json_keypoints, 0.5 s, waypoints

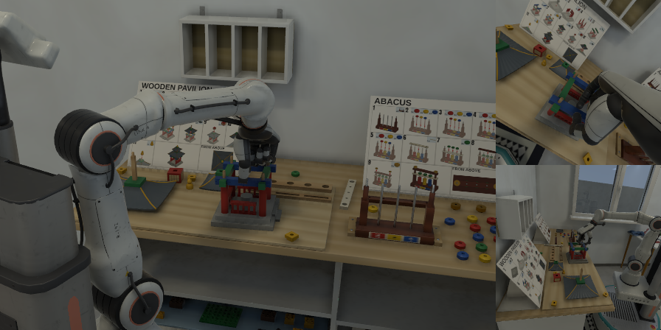R 517 -10 138, -6 4 -100, 93 37 -4, 3, tips 24 47 155, 26 80 157, 9 64 89, -14 61 80, -31 60 73. Base. Camera -636 -694 751, 79 46 -39, 51 -86 1
{"arm": {"points": [524.7, -14.6, 257.5, 506.4, -14.5, 138.3, 528.1, -5.8, 137.3], "thumb": [24.3, 47.3, 155.4], "index": [25.7, 80.1, 157.1], "middle": [9.2, 63.8, 89.4], "ring": [-14.1, 60.5, 79.7], "little": [-31.2, 59.5, 72.5]}, "base": [0.0, 0.0, 0.000]}

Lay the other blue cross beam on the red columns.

{"arm": {"points": [525.2, -14.4, 255.0, 504.6, -15.1, 136.0, 530.7, -4.7, 134.7], "thumb": [24.3, 43.6, 155.4], "index": [24.8, 83.7, 157.0], "middle": [9.1, 63.8, 89.3], "ring": [-14.3, 60.8, 79.3], "little": [-30.6, 59.1, 73.5]}}
